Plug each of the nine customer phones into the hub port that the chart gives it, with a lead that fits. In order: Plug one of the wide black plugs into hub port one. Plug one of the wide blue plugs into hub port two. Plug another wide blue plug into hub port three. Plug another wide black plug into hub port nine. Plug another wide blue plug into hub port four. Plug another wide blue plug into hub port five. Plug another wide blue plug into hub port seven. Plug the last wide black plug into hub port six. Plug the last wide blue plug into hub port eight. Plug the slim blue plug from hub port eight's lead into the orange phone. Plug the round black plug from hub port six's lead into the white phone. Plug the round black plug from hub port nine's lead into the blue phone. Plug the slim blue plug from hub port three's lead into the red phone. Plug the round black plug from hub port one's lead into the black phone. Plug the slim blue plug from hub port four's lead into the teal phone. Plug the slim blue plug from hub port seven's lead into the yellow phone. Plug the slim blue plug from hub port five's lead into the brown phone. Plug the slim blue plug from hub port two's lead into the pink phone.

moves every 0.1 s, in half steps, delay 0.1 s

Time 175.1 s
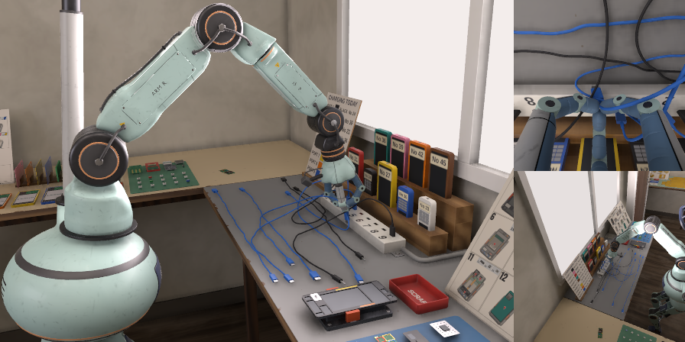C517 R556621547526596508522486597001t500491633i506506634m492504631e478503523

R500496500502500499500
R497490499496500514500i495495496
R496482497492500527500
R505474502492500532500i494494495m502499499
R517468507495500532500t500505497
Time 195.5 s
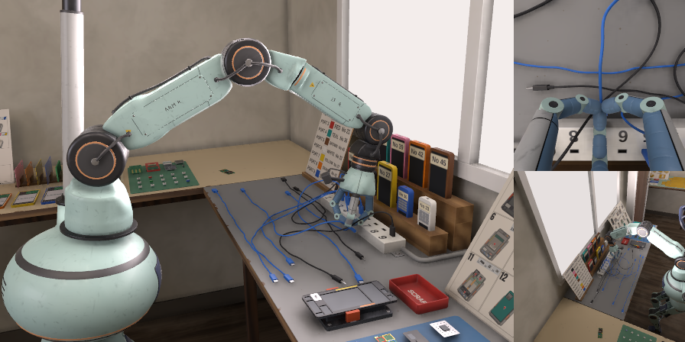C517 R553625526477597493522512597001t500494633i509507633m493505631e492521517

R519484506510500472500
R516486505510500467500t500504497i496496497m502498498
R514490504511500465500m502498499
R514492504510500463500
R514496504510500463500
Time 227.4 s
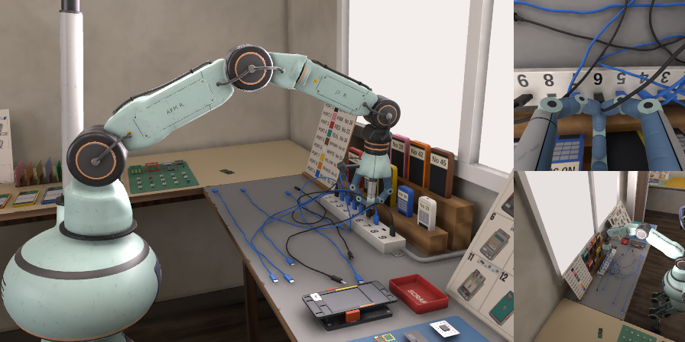C517 R569618540493600506523495597000t500494632i506507633m492504630e494525519

R499510498
R496510497
R496514497
R499518498
R500522500
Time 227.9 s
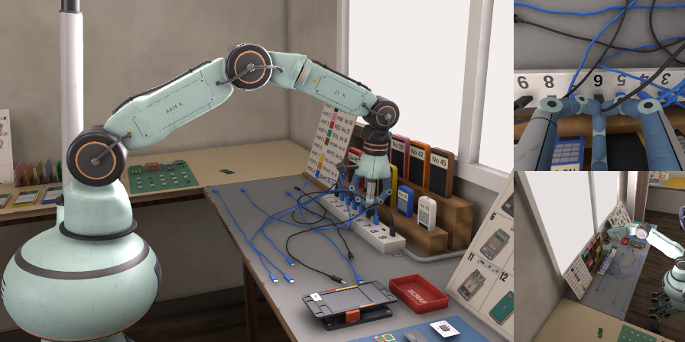C517 R568619540493600506523495597000t500494632i505507633m492504630e494524519

R500524500
R502518499
hold
hold
R500508500
R500500500t500505498i492492495
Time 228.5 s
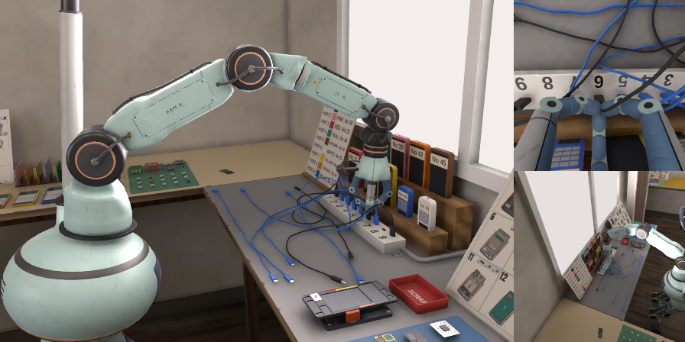C517 R568620540493600506523495597000t500494631i505507632m492504630e494525519

R500498500t500502498i496495496m502500499
Rt500495500i503499499m497502501
Rt500490501i508502500m494504503
Rt500490501i509502500
Rt500492501i509501501m496503502
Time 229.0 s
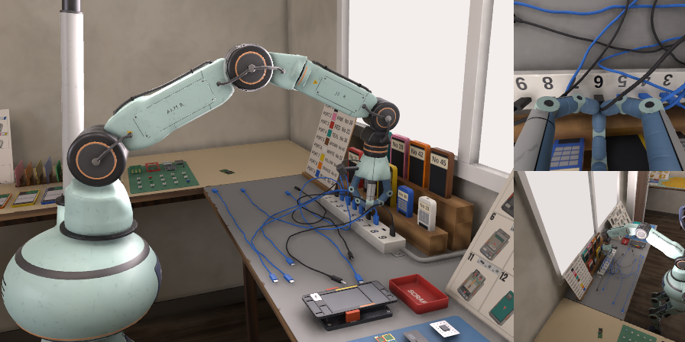C517 R568619540493600506523496597006t500489632i508507632m490506631e494524519

Rt500495500i504500500
Ri501500500
hold
hold
R500484500t500500501
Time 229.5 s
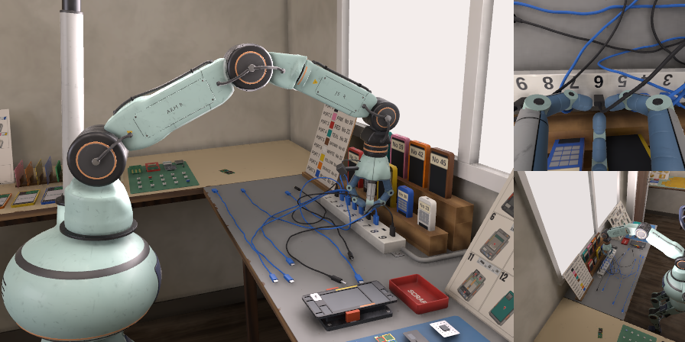C517 R568619540493600506523496597019t500481632i515508633m486508633e494524519

R500464500
R495440498500498500500t500501501
R489420497500494500500t500502500
R473420492499488498500
R453432489501482497500
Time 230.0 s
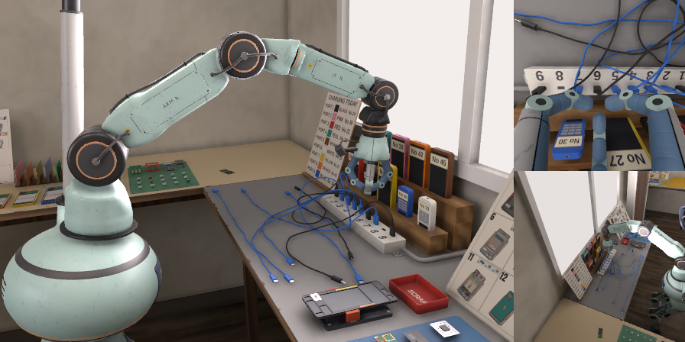C517 R566605539494600506520495598018t500483633i515508633m486508633e490518519

R430454488501476497500
R417474493501472497500
R414488517503470496500
R418498542503468496500
R424502561504468498500
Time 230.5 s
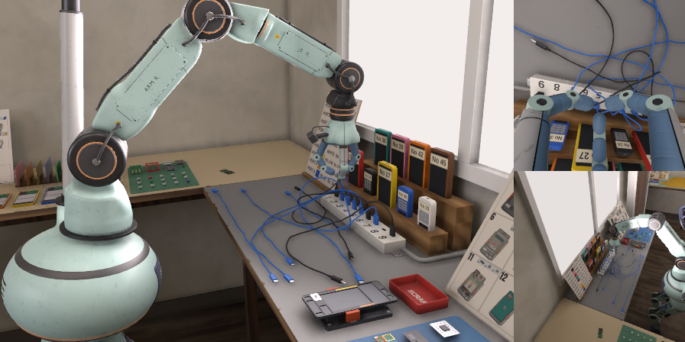C517 R546596540497600506495494600017t500483633i515508633m486508633e474497517

R425504572504468498500
R425504577504468498500
R427504576505468497500
R427504576505468497500
R429504575505470497500
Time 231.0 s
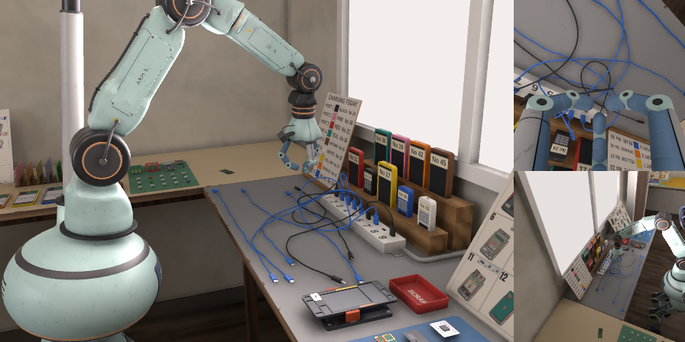C517 R525597560498600509464491593017t500483633i515508633m486508633e461489522

R427504576505470497500
R427504576505468497500
R425504577505468497500
R427504576505468497500
R429504575505468497500
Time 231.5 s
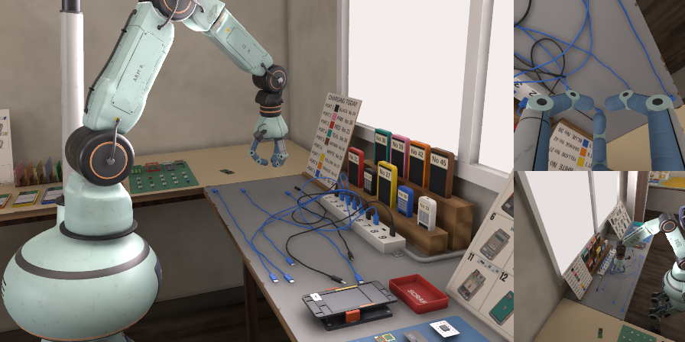C517 R505598581499599512438490578017t500483633i515508633m486508633e452485527

R427504576505468497500
R429504575505470497500
R429504575505470497500
R427506576505468497500
R429508575505468497500
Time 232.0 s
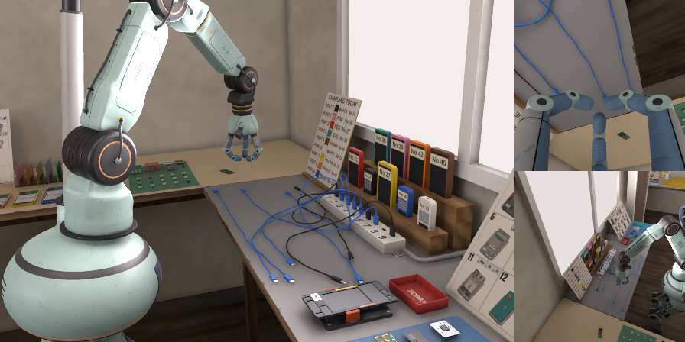C517 R484599602498599515417490555017t500483633i515508633m486508633e446485534

R433520570506468499500
R438536565506468499500
R444556560507468501500
R452570553507470501500
R458576545507472501500
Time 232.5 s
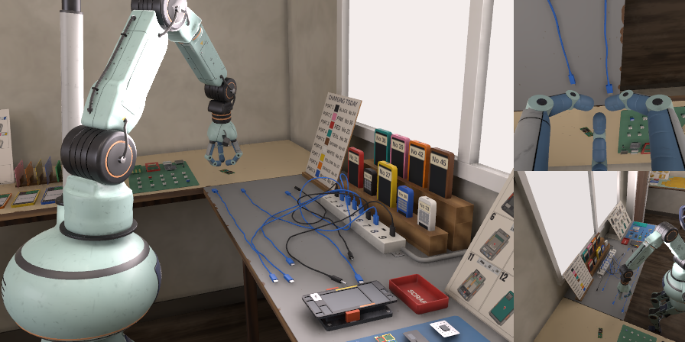C517 R467609620495598519404489527017t500483633i515508633m486508633e444490546

R467574536505478502500
R480560522504486500500
R491540509
R496520502502498499500
hold
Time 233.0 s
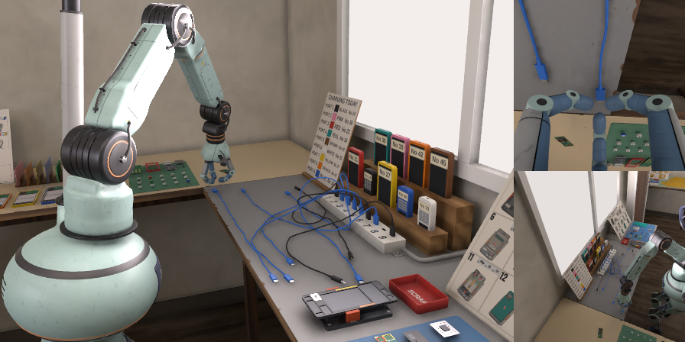C517 R460624627492597521401489513017t500483633i515508633m486508633e446499558

hold
hold
R500518500501498502500
R498534501
R499540503500498500500
R500538500
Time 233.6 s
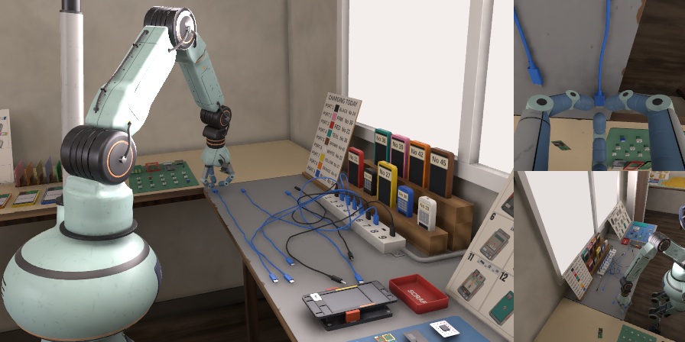C517 R460628627491597521401489512017t500483633i515508633m486508633e447502560

R500528500
R499516498
R499512498
hold
hold
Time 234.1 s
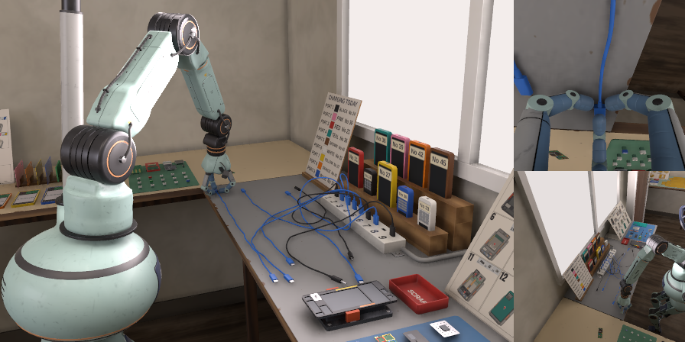C517 R460634627491597522401489511017t500483633i515508633m486508630e448505563

R499510498t500505500i496498500m502499503
R499512498
Rt500505500i496498500m502499502
Rt500505500i496498500
Rt500499500i500500499
R501510497i500500499
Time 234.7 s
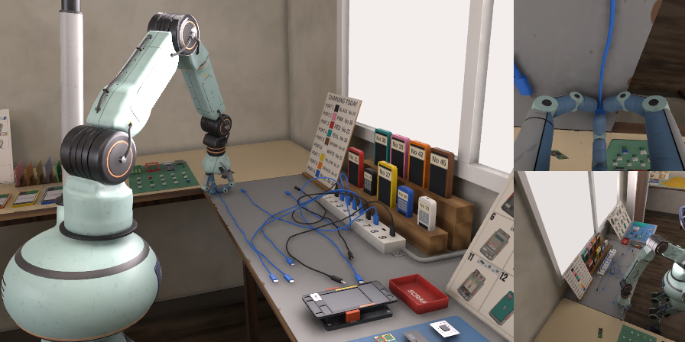C517 R460634627492597522401489511011t500488633i511507633m487508630e448505563

Rt500502498i498498498m499500501
R499508498t500505497i495496497m502499500
R499506498t500507496i492495495m504497499
R499504498
R500498500t500506497m503498500
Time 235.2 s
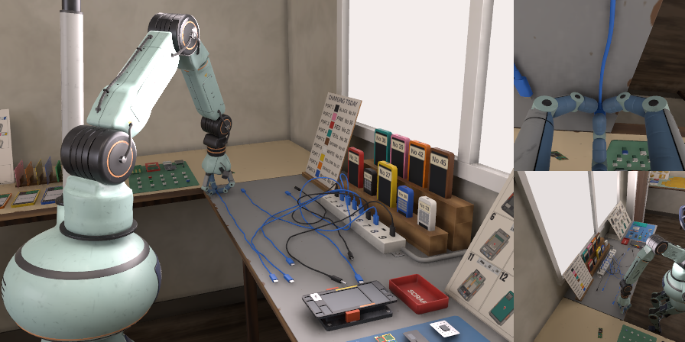C517 R460634627491597521401489511008t500489632i510507632m489506628e448505563

R500488500
R500470500t500503499i497497498m499501502
R500458500
R500456500i496497498m500500501
R500464500
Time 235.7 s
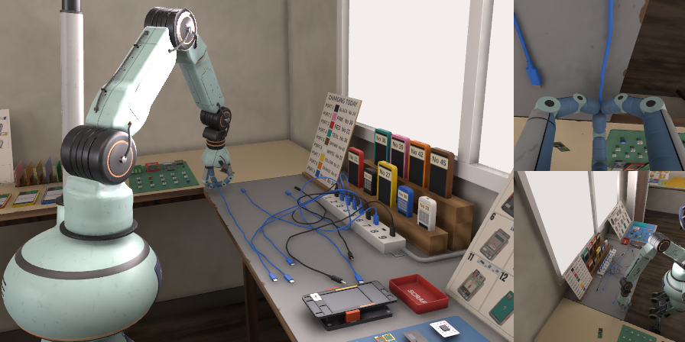C517 R460627627492597521401489511003t500492632i508506632m491506629e447502560

R500478500
hold
hold
hold
R504488491498504501500
R513472477497508499500
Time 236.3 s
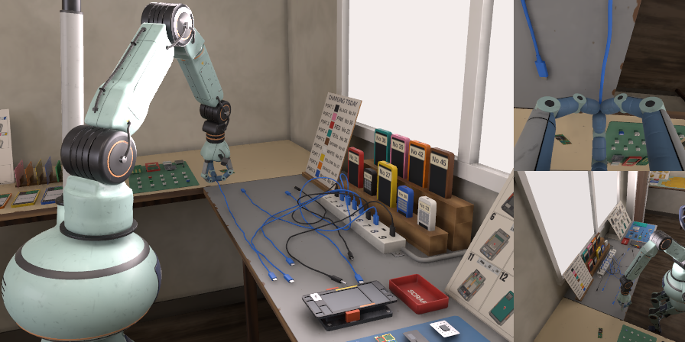C517 R460623627491597521401489511003t500492632i508506632m491505629e445499557

R527458462495516498500
R542452452493524499500
R555456450491530500500t500504498i496496497m501500500
R565460451488532499500i495496496m502499500
R570464453488534499500t500505497i494495495m503499499
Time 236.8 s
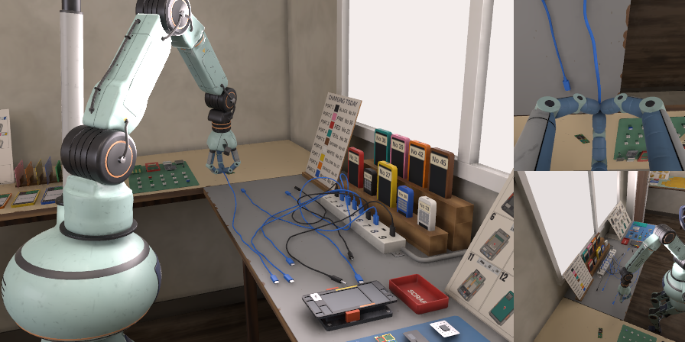C517 R469613617495598518405490529003t500492632i508506632m491505629e445492548

R571466455488536499500t500505497i493495495
R573468454488536499500t500505497m502499499
R573466454488536499500i493494495
R571466455488536499500t500505497
R571466455488534499500
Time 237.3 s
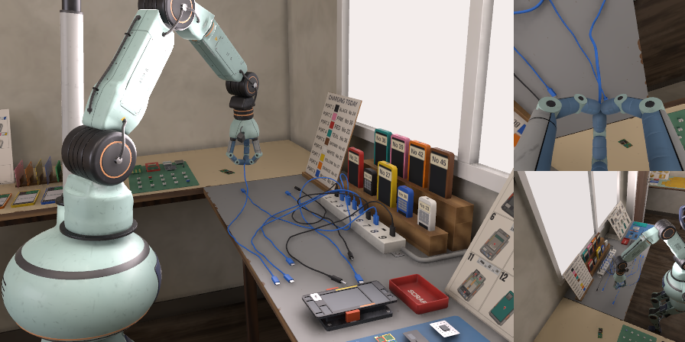C517 R489603604499600509420494560001t500493632i507506632m492505629e449490541

R568470450488534502500
R566476442488534502500
R561486431490534503500
R553494421493532504500
R550498412492532507500
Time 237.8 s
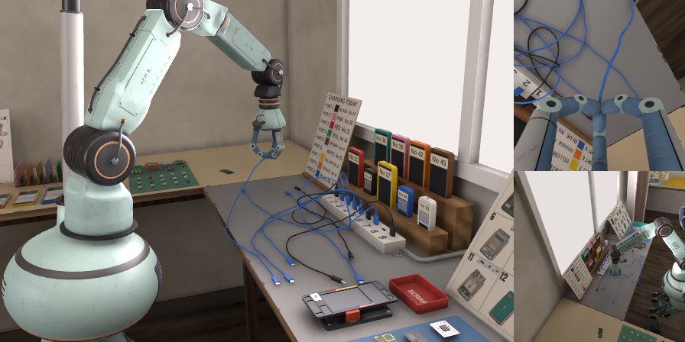C517 R508596588498600499444500583001t500493632i507506633m492505629e455490536

R549500410492532507500
R549502410492532507500
R549502410492530507500
R549502410492530507500
R549502410492532507500
